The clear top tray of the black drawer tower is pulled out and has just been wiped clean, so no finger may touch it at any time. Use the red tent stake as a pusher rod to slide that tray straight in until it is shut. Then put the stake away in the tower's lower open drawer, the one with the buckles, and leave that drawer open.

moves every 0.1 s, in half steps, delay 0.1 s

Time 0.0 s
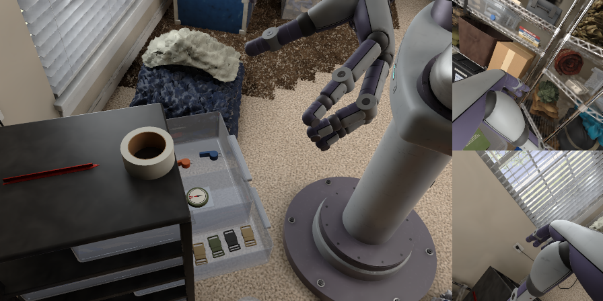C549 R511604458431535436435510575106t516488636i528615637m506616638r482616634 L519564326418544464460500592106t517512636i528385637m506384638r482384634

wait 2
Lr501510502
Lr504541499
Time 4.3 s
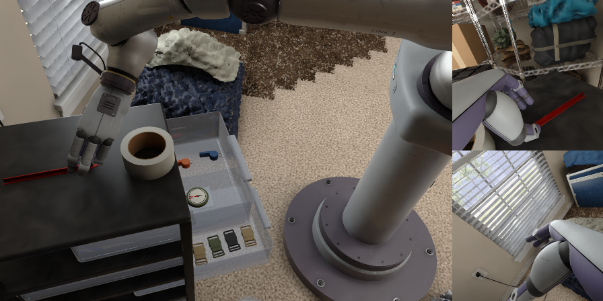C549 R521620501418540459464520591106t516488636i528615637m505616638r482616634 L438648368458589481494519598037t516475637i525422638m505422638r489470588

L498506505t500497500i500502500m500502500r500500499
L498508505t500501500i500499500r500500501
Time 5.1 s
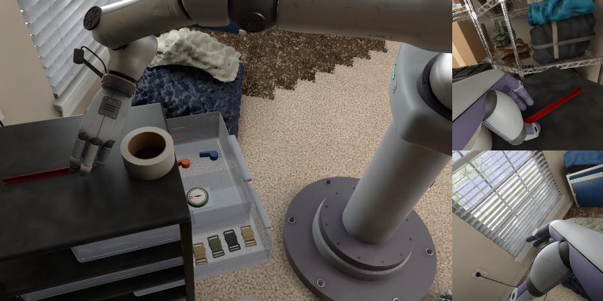C549 R521620501418540459464520591106t516488636i528615637m505616638r482616634 L437652370458589481494519598034t517473637i525423638m505423637r489470588

L500500500
Lt499501501
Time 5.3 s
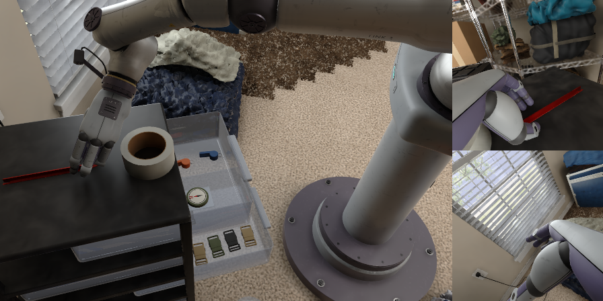C549 R521620501418540459464520591106t516488636i528615637m505616638r482616634 L437652370458589481494519598033t517472636i525423638m506423637r489470588

hold
hold
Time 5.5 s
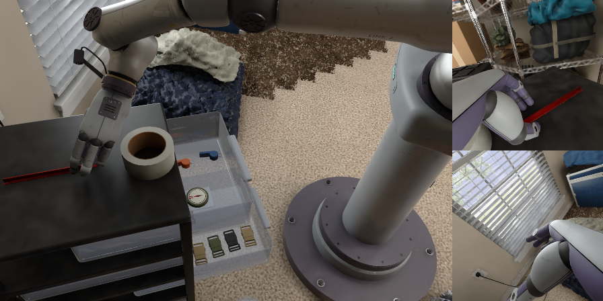C549 R521620501418540459464520591106t516488636i528615637m505616638r482616634 L437651370458589481494519598034t517473637i525423638m505423637r489470588

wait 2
Lt500495500i500505500m500504500
L500504500t500489500i499510500m500509500
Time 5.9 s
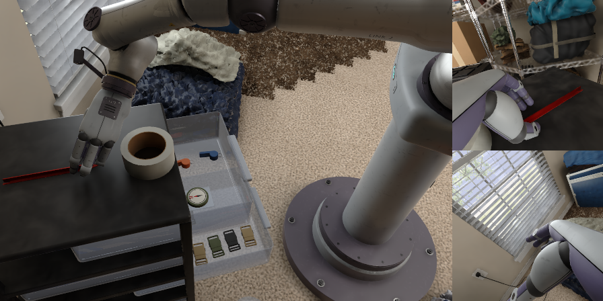C549 R521620501418540459464520591106t516488636i528615637m505616638r482616634 L438651370458589481494519598031t517472637i525425638m505424637r489470588

L500506500t500487500i499512500m500511501
L501506497t499495500i499505500m500505501
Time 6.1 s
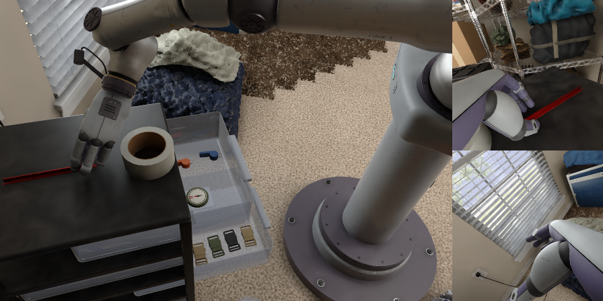C549 R521620501418540459464520591106t516488636i528615637m506616638r482616634 L437652370458589481494519598015t518464637i524433638m506432638r489470588

Lt499495498i500503499m500502499r500500499
L500504500t500491497i500505498m500505497r500501495
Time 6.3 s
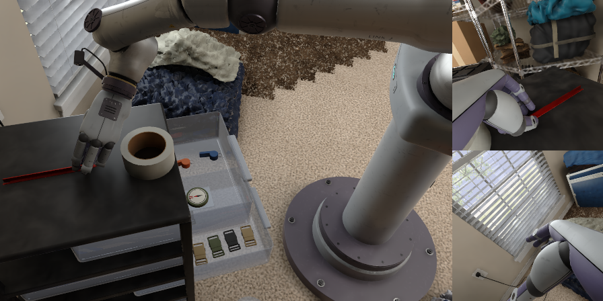C549 R521620501418540459464520591106t516488636i528615637m505616638r482616634 L438652370458589481494519598011t518461637i524435638m506433638r489470588

Lt500490497i499506499
L501500497t500494499m500504499r500501495
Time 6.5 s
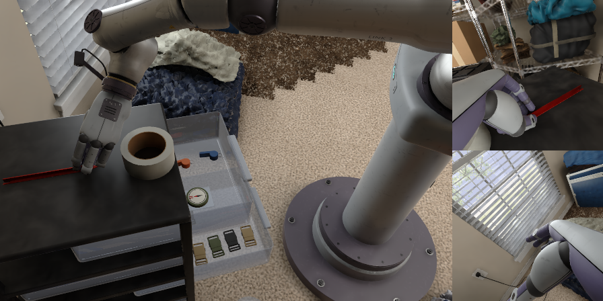C549 R521620501418540459464520591106t516488636i528615637m505616638r482616634 L438652370458589481494519598005t517457636i523437637m505435637r489470585

L507498487t499497499i500501500r500501495
L513496470r500501495
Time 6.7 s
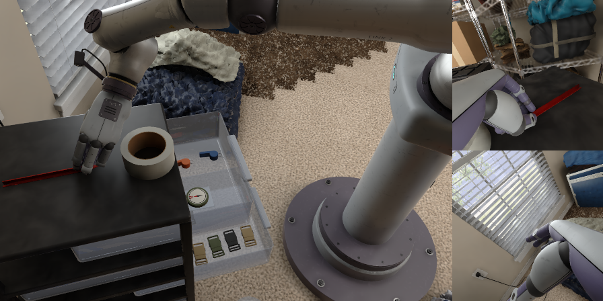C549 R521620501418540459464520591106t516488636i528615637m506616638r482616634 L438652369458589481494519598004t517457636i523439637m505435637r489471581

L521494447t500496499i500501500r500501495
L527496430t500498500r500501495
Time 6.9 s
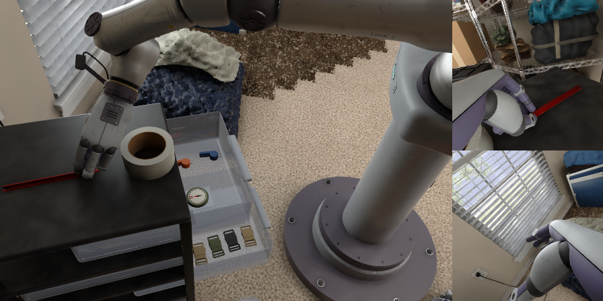C549 R521620501418540459464520591106t516488636i528615637m505616638r482616634 L440652363458589480494519598004t517457636i523439637m506435637r489472578

L530498423499498498500i501500500m500503499r500500496
L534500421t499497499r500500497
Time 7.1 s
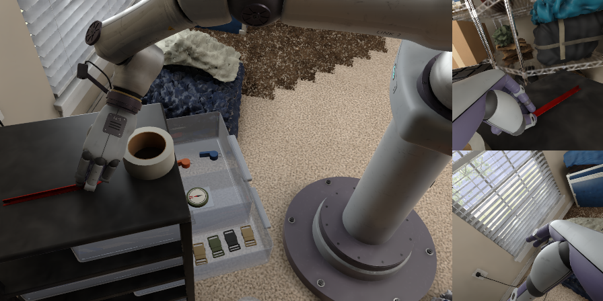C549 R521620501418540459464520591106t516488636i528615637m506616638r482616634 L443652355458589480494519598005t517458636i523439637m505435637r489472575

L544500427t499495498i500501499r500500497
L554500442t499496499r500500498
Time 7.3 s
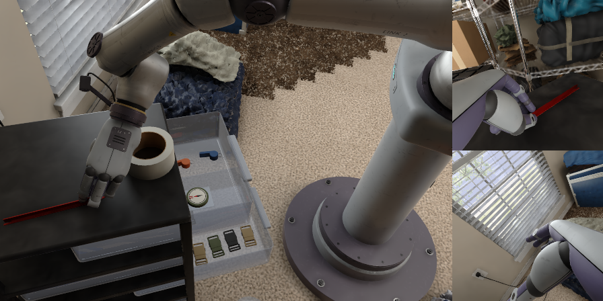C549 R521620501418540459464520591106t516488636i528615637m506616638r482616634 L446652348458589480494519598004t517458636i523439637m505435638r489472574

L569498464m500504499
L579498485t500495498m500504498r500500499
